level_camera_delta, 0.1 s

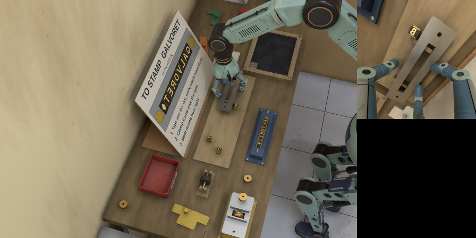R 156 1392 1127, 17 98 -5, -94 17 30, 66, tips 0 -47 147, 29 24 146, -30 24 146. Base. Camera 1422, -2 81 58, 100 2 0

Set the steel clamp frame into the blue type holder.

R503502499502500504484t500500500i495489498m506489498
